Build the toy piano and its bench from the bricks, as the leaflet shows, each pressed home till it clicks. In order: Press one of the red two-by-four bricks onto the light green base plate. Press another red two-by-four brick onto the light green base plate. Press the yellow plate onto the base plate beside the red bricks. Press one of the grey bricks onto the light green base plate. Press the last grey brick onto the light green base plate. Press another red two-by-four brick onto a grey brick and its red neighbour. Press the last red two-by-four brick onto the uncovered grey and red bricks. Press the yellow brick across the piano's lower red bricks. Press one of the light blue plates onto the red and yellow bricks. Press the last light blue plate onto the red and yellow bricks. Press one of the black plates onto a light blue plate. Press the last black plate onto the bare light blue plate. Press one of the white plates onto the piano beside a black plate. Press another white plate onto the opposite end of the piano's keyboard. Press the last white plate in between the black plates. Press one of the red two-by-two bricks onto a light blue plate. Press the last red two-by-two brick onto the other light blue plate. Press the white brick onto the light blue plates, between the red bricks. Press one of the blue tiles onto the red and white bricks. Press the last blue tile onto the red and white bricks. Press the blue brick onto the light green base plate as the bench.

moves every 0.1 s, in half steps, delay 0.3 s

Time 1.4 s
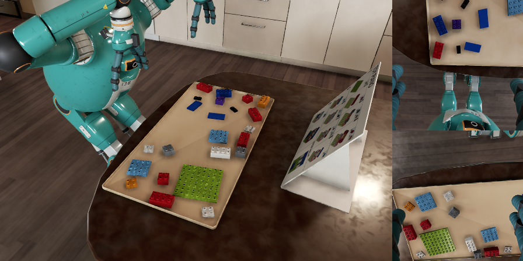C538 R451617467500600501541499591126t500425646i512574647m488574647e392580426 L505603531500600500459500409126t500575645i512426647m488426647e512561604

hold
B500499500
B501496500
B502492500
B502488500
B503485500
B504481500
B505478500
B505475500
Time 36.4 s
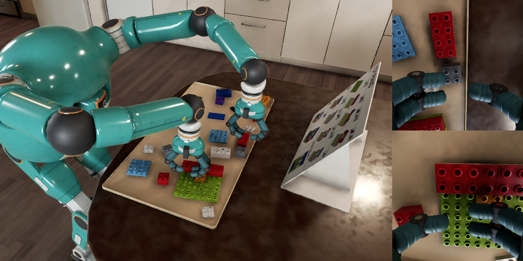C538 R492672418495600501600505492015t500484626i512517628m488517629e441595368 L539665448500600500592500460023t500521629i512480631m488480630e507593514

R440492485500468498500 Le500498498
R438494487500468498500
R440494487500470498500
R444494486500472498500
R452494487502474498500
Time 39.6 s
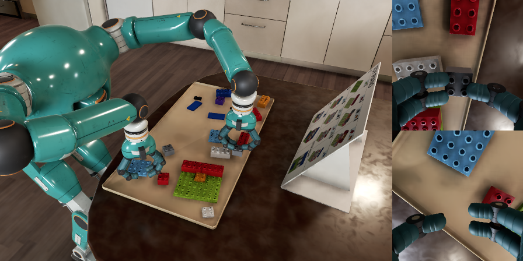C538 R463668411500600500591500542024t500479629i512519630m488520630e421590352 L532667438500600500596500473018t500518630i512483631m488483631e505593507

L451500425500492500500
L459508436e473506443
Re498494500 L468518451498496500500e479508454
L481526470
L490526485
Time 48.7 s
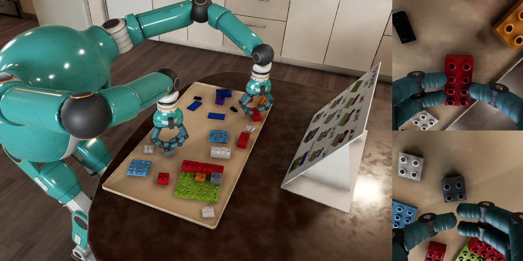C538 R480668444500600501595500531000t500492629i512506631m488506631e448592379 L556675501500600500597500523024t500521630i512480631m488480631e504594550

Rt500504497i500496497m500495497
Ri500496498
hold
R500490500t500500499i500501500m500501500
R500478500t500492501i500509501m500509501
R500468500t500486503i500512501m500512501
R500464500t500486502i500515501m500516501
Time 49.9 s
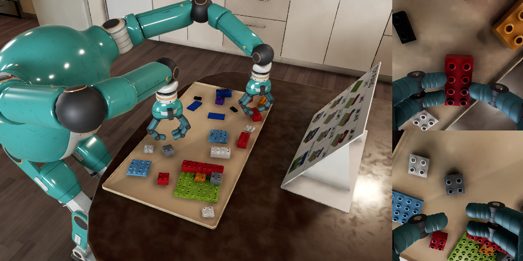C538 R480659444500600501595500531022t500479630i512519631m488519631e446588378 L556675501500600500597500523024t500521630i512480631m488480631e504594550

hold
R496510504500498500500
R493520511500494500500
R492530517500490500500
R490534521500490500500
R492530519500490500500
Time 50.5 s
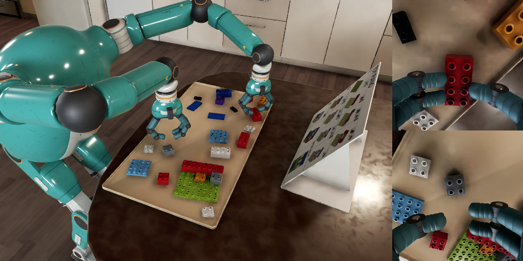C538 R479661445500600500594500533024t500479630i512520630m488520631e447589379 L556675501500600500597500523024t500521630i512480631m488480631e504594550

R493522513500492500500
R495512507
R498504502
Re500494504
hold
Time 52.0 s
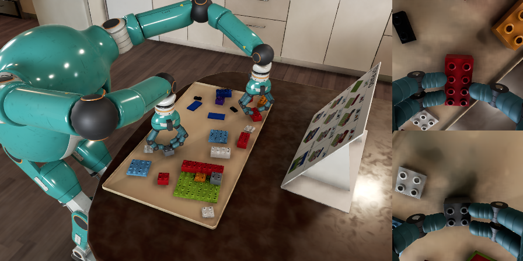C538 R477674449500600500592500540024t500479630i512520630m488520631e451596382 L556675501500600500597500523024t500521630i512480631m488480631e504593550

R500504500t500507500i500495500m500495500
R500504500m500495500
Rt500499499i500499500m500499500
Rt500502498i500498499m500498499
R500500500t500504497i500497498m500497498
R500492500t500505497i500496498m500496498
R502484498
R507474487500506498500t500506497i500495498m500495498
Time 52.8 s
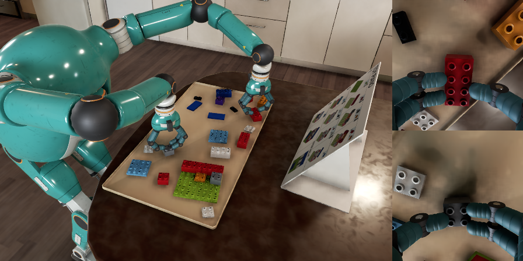C538 R477674449500600500592500540019t500482630i512517631m488517631e451596382 L556675501500600500597500523024t500521630i512480631m488480631e504593550

R513466474500516500500
R519470458500526500500
R526478447500532500500e477482470
R530482442498534500500
R532484440498536500500
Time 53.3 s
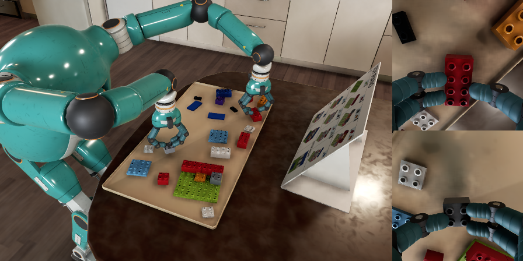C538 R479668445500600500595500532018t500482630i512517631m488517631e448592378 L556675501500600500597500523024t500521630i512480631m488480631e504593550

R530490440500536500500
R528498443500534500500
R528508447500532500500
R527516453500530500500
R519524468500520498500
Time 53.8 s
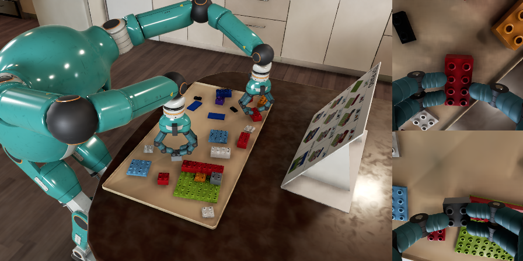C538 R487664429500600500600500500018t500482630i512517631m488517631e442591371 L556675501500600500597500523024t500521630i512480631m488480631e504594551

R508526481498510498500e500510496
R503518492498504500500e500500500
hold
hold
hold
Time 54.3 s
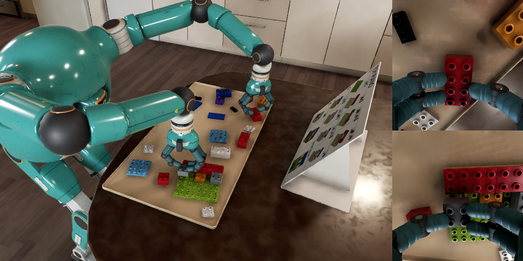C538 R492670420500600499598500480018t500482630i512517631m488517631e441593369 L556675501500600500597500523024t500521630i512480631m488480631e504594551

R501504506502500502500
R501508510502500504500
R501508508
R500506504
R500504502
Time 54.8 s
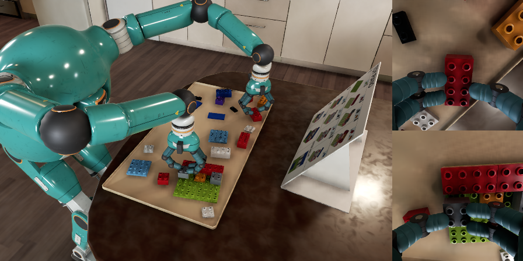C538 R493670421499600500598501480018t500482630i512517631m488517631e442594370 L556675501500600500597500523024t500521630i512480631m488480631e504594550

R500504502
R500504500
R500504500
hold
R500502500
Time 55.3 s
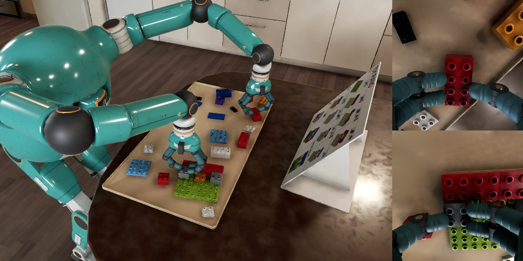C538 R493672422499600500598501480018t500482630i512517631m488517631e443595370 L556675501500600500597500523024t500521630i512480631m488480631e504594550

hold
hold
R500512500
R500520500
R500522500
R500522500
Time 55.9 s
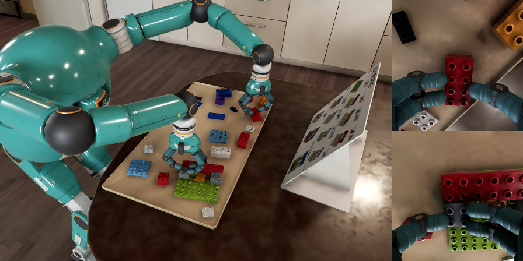C538 R493672422499600501598501480018t500482630i512517631m488517631e443595370 L556675501500600500597500523024t500521630i512480631m488480631e504594550

R500522500500500502500
R498522500
R498522500
hold
hold
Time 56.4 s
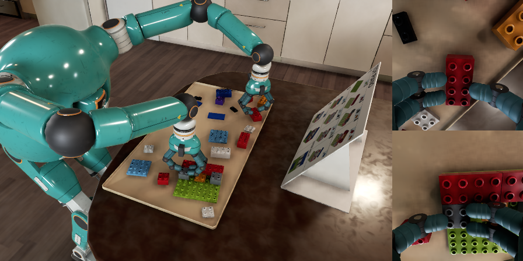C538 R493674422499600501598501480019t500481629i512517630m488517629e443596370 L556674501500600500597500523024t500521630i512480631m488480631e504594550

R498512500t500503499i500498500m500498500 L502504500t500495500i500505500m500505500
R498504500t500500501i500499500m500499500 L502506500
R498500500t500498500i500501500m500501500 Lt500495500i500505500m500505500
Rt500497500i500503500m500503500 L500502500t500501500i500501500m500501500
R500498500i500503500m500503500 Lt500498498i500502499m500502499
R500496500 L502500500t500496497i500504498m500503498
R502486500t500499500i500502500m500502500 L502492500t500496497i500503498
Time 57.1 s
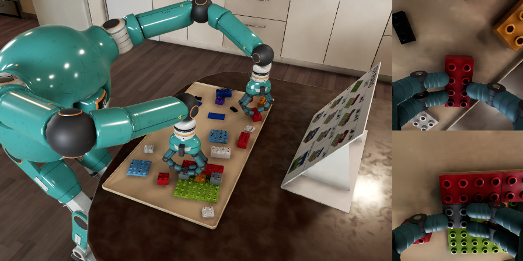C538 R493673422498600501598502480021t500480629i512518630m488518630e443596370 L556675501500600500597500523018t500519630i512483631m488483631e504594551

R498478498500498500500t500499500 L500484498t500495497i500504498m500504498
R481480488500486500500i500502500m500502500 L492474487500502500500i500505498
R461488476500474500500i500501501m500501501 L485468472500504500500t500494497
R450494467500468500500m500501501e462490462 L474472449500508500500
R448500466500466500500e457490461 L466480429500512500500
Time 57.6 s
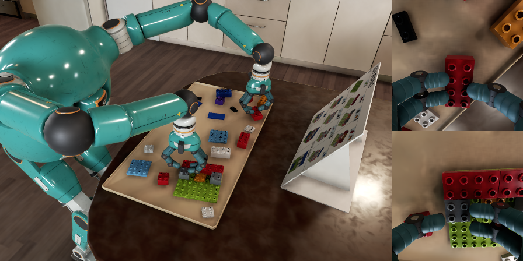C538 R491670421498600500599502485026t500478629i512521630m488521630e441594368 L555672500500600500597500522018t500519630i512483631m488483631e504593550

R448500468500466500500e458490464 L461486418500512500500
R450500469500464500500 L460490412500512500500
R448502468500464500500 L458494410500514500500
R448502466500466500500 L458496410500514500500
R450500467500466500500 L456498412500514500500e505494437
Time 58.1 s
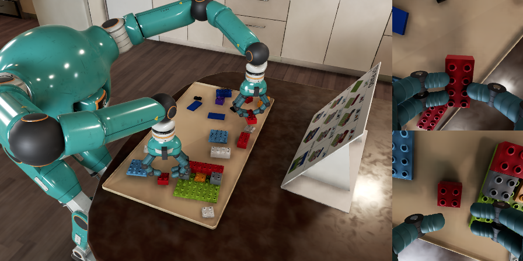C538 R477669412499600500599501517027t500477629i512522631m488522631e429592358 L546666480500600500599500513018t500519630i512483631m488483631e506590541

R450500467500466500500 L456498410498514500500e502492431
R448500468500466500500 L458496410498514500500
R448500468498464500500 L458496410500514500500
R450500467498466500500 L458496410500514500500
R450500469500468502500 L456498410500514500500
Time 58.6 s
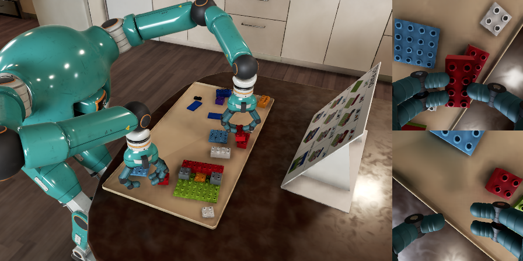C538 R463669403500600500588500548027t500477629i512522631m488522631e414592349 L534666456500600500600500499018t500519630i512483631m488483631e507588523

R459500474500472502500 L456498412500514500500
R470500481500480500500 L460498416498514500500
R485502490500490500500 L465500425498512500500
R496502496 L469502437500510500500
R500500500 L477504452500506500500
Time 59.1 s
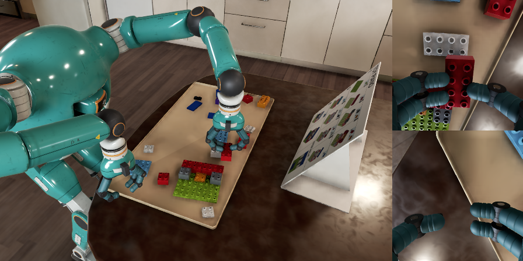C538 R451669395500600500571500571027t500477629i512522631m488522631e400592344 L522665431500600500599500486018t500519630i512483631m488483631e504590503

L484506468500504500500
L494504485
hold
hold
hold
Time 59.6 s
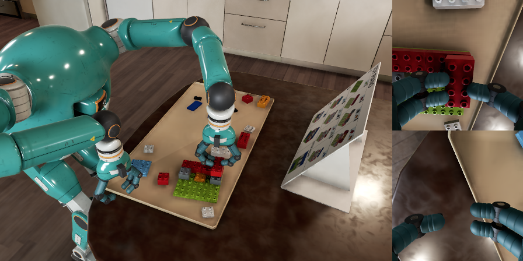C538 R450669395500600500570500572027t500477629i512522631m488522631e399592343 L516666420500600500598500480018t500519630i512483631m488483631e500593492

Rt500492500i500508500m500508500 L500506500
Rt500487504i500513503m500513503 L500510502500502500500
L500510502
Rt500493503 L500508500
L500506500
L500506500
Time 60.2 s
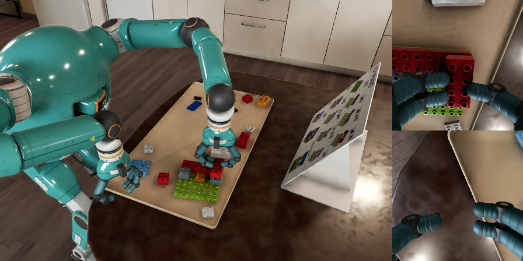C538 R450669395500600500570500571044t500469631i512530632m488530632e399592343 L516667420500600500598500479018t500519630i512483631m488483631e500594492

hold
hold
L500516500
L500526500
L500534500
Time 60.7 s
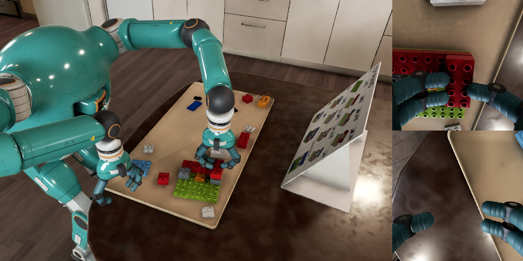C538 R450669395500600500570500571053t500465633i512534634m488534634e399592343 L516668420500600500598500479018t500519630i512483631m488483630e500594492

L500540500
L500536500
L500536502
hold
hold
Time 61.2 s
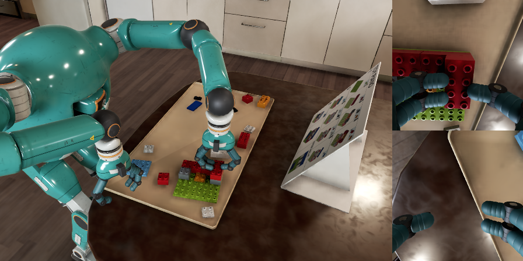C538 R450669395500600500570500571053t500465633i512534634m488534634e399592343 L516670420500600499598499479019t500519628i512483628m488483629e500595492

L500518500t500497499i500503500m500503500
L500504500t500500501i500501500m500501500
L500500500t500502500i500499500m500499500
L500500500t500503500i500497500m500497500
L500498500
L500494500
L500486500t500501501i500498501m500498501
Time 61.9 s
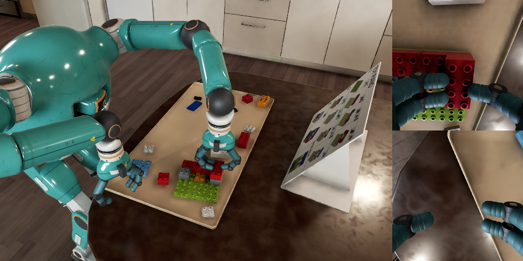C538 R450669395500600500570500571053t500465633i512534634m488534634e399592343 L516669420500600500598500479020t500520628i512483629m488483629e500595491

L502480504i500498501m500498501
L513482523500502500500
L525486545500504500500i500499501m500499501e512478539
L537494564500504500500i500499501m500499501e519484558
L543502576500506500500e522494568
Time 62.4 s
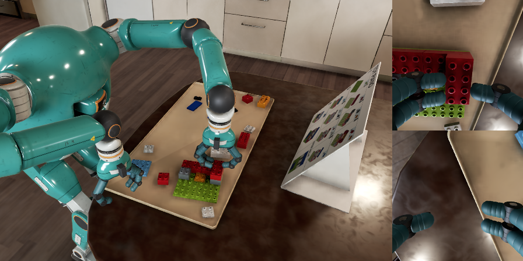C538 R450669395500600500570500571053t500465633i512534634m488534634e399592343 L517666421500600500598500479026t500523629i512479630m488479630e501593494

L548510583500506500500
L548510585500506500500
L548508585500508500500
L547510581502508500500
L542508570502506500500
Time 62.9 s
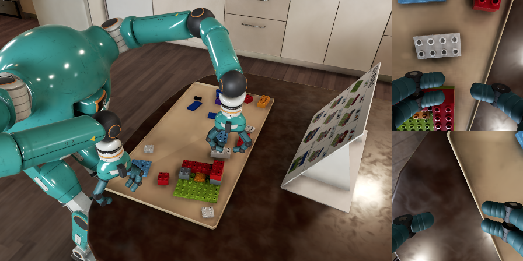C538 R450669395500600500570500571053t500464633i512534634m488534634e399592343 L528666440500600500597500474027t500523629i512478631m488478631e506591512

L533508561
L525506545500502500500
L518502532500502500500
L510500515500502500500
hold
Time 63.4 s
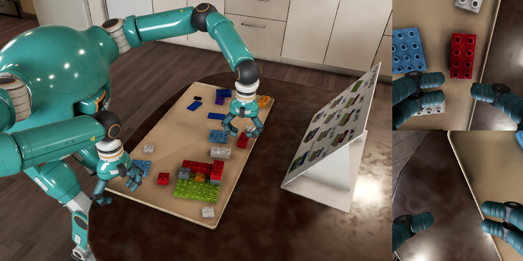C538 R450669395500600500570500571053t500464633i512534634m488534634e399592343 L539668460500600500595500469027t500523629i512478631m488478631e508592526

hold
hold
L500518500
L500536500500498500500t500497499i500502499m500502499
L500534500t500499500i500501500m500501500
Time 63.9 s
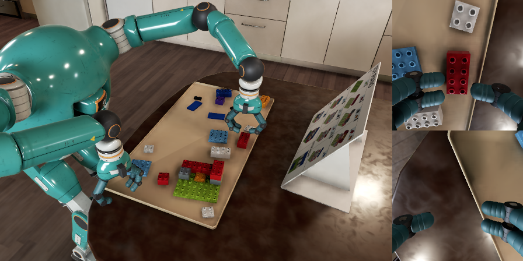C538 R450669395500600500570500571053t500464633i512534634m488534634e399592343 L541668462500600500595500468027t500523629i512478631m488478631e508593528

L500520498t500497499i500503499m500503499
Lt500495498i500504498m500504498
Lt500493497i500506498m500506498
L500500500t500501501i500499501m500499501
hold
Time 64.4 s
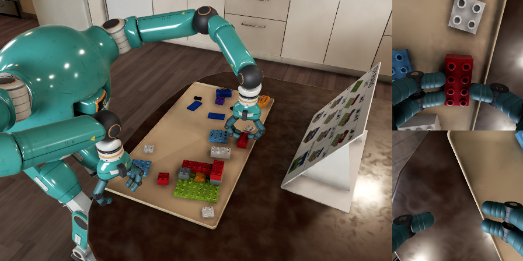C538 R450669395500600500570500571053t500465633i512534634m488534634e399592343 L541675462500600500595500469022t500520628i512481630m488481630e508596527

Lt500500503i500502502m500502502
L500504500t500497501
L500508500t500496501i500504501m500504501
Lt500501500i500504501m500504501
Lt500501500i500504501m500504501
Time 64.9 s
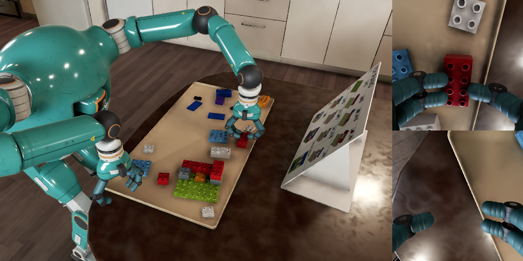C538 R450669395500600500570500571053t500465633i512534634m488534634e399592343 L541674462500600500595500469017t500518630i512484630m488484630e508596527

Li500504501m500504501
L500506502i500504501m500504501
L500500500i500505500m500505500
L498490498i500505500m500505500e498486496
L487476489i500505500m500505500
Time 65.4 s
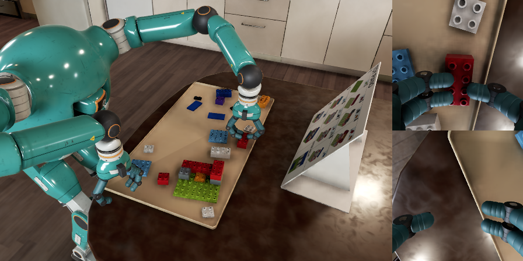C538 R450669395500600500570500571053t500465633i512534634m488534634e399592343 L541674462500600500595500469013t500519630i512489630m488489630e508596527

L473464479500498500500t500497500i500501500m500501500
L452466463500496500500t500494498i500501499m500501499
L436470449500496500500t500493500i500502500m500502500
L425476440500496500500t500494500
L420482436500494500500t500495501
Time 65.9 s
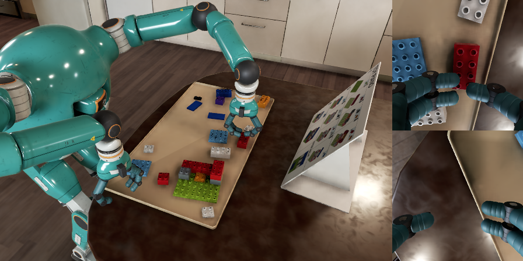C538 R450669395500600500570500571053t500465633i512534634m488534634e399592343 L535668458500600500595500470005t500516629i512494630m488494630e507591525

L418486435500494500500t500495500
L420486434500494502500t500495500
L420496436500494502500t500499500i500501500m500501500e485488441
L420506436500496500500t500498499i500503499m500502499e483492438
L429512444500496500500t500497497i500504498m500504498e483498441
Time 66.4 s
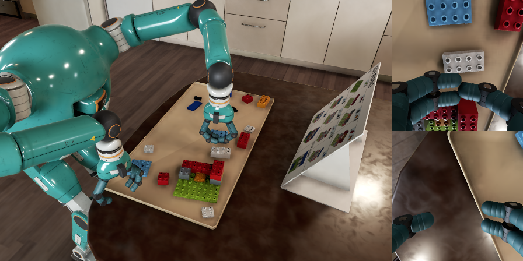C538 R450669395500600500570500571053t500465633i512534634m488534634e400592343 L513663441500600500597500475000t500508629i512496631m488496631e505586513

L440512452500496500500t500496497i500504498
L456510465t500498498i500502499m500502499
L469508475498498500500t500500499i500499500m500500499
L485504488t500500501i500499500m500500499
Lt500499500i500500499m500500499
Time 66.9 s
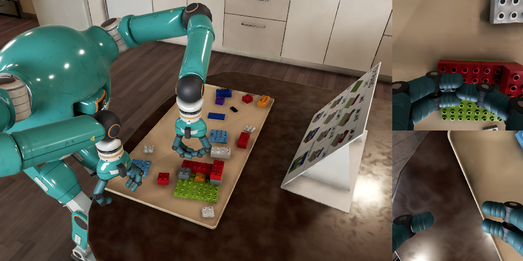C538 R450669395500600500570500571053t500464633i512534634m488534634e399592343 L495665426500600501598500479000t500506628i512498630m488498630e500585498

Lt500499500i500501500m500501500
Li500501500
L500498500m500501500
L500488500t500503500i500496500m500496500
L500476500t500510502i500489501m500489501
L500466500t500513501i500489500m500489500
L500464500t500512501i500486500m500486500
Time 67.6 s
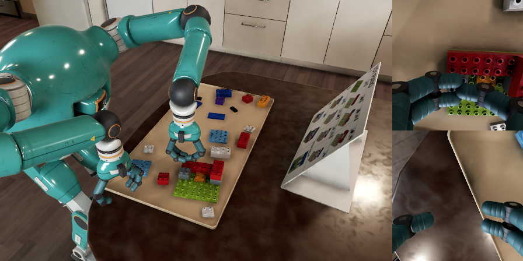C538 R450669395500600500570500571053t500465633i512534634m488534634e399592343 L493665425500600500598500479000t500507629i512497630m488497630e500585497

L500472500t500507500m500490500
L500482500
Lt500501499
hold
hold
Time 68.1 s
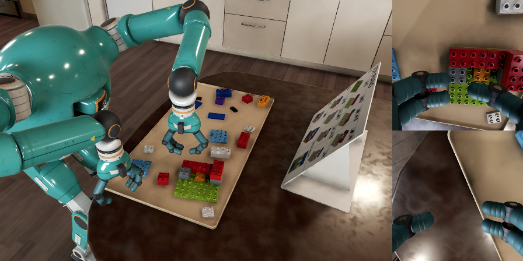C538 R450669395500600500570500571053t500465633i512534634m488534634e399592343 L493657425500600500598500479022t500521630i512482630m488482630e499581498

hold
L513504511
L531508525500502500500
L549512539500504500500
L562516549500504500500
L573518558500504500500
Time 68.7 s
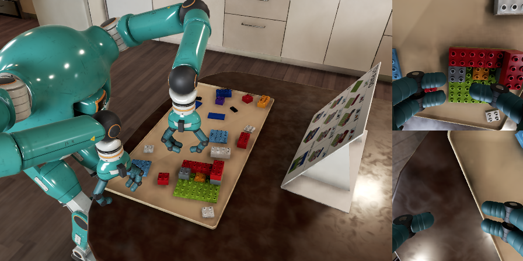C538 R450669395500600500570500571053t500464633i512534634m488534634e399592343 L495657426500600500598500479024t500521629i512480630m488480630e500582501

L579520562500506502500e516512555
L582522565502506500500
L582520565502506500500
L582520565500506500500
L579518562500504500500
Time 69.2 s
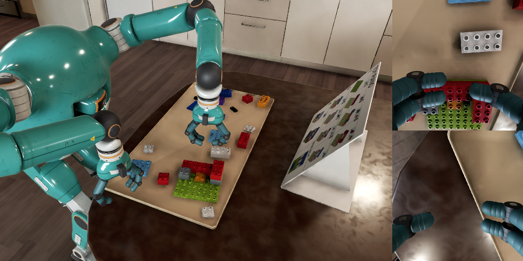C538 R450669395500600500570500571053t500465633i512534634m488534634e399592343 L512661439500600500597500475024t500521629i512480630m488480630e504585512

L571518554500504500500
L560516548500504500500
L544510535
L531506525500502498500
L515504512
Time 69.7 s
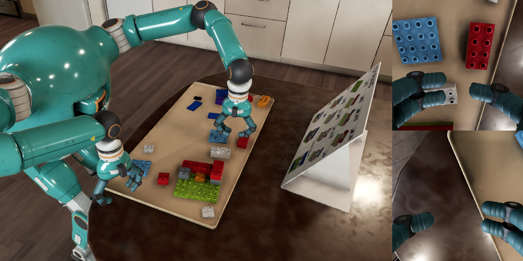C538 R450669395500600500570500571053t500464633i512534634m488534634e399592343 L535667458499600500595501470024t500521629i512480630m488480630e507592526

L504502504
hold
hold
L502516500
L502532502
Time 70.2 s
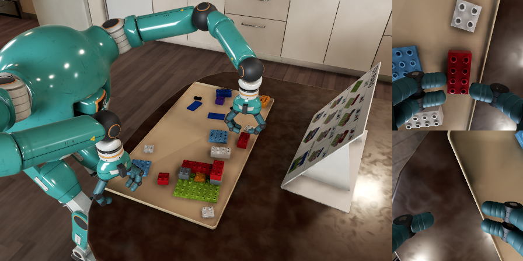C538 R450669395500600500570500571053t500464633i512534634m488534634e399592343 L541669462500600500595500469024t500521629i512480630m488480630e508593528

L502532502
L500520500
hold
L500502498
hold
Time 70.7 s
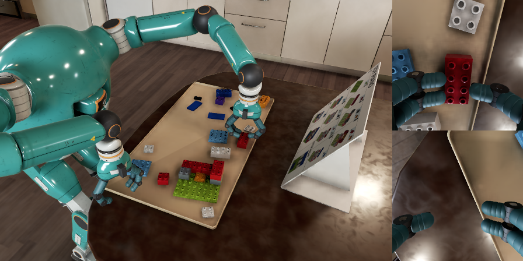C538 R450669395500600500570500571053t500464633i512534634m488534634e399592343 L541674462500600500595500469024t500521629i512480630m488480630e508596527

L500500500
Lt500495500i500504500m500504500
L500502500t500494500i500505500m500505500
L500504500
L500504500t500501500i500500501m500505500
Lt500500499i500501499m500501499
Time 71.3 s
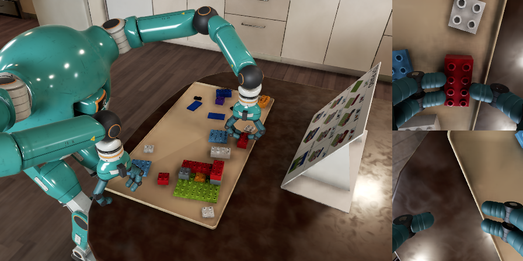C538 R450669395500600500570500571053t500464633i512534634m488534634e399592343 L541675462500600500595500469021t500519629i512481630m488481630e508596527

Lt500498498i500503498m500503498
L500500500t500495497i500504498m500503498
L500492500
L498484498m500504499
L487472489500498500500
L473466479e495472489
